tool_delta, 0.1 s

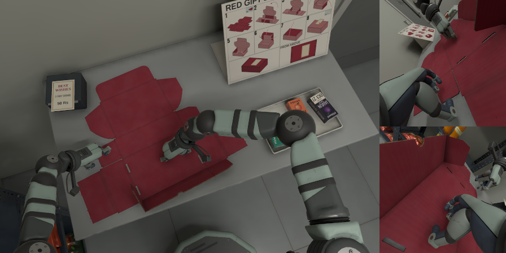R -26 1034 284, 16 98 7, -93 17 -31, 27, tips 13 12 91, 13 66 91, 5 37 62, -9 34 55. L -282 1016 265, 7 100 6, -74 9 -67, 27, tips 13 -12 91, 13 -66 91, 5 -37 63, -9 -34 55. Base. Camera 1038, 2 93 36, 100 -2 0

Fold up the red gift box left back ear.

R503497514504501500506t500500500i498511505m500500500r500500500 L493499523500499501501t500500500i500499500m500500500r500500500 B500500500
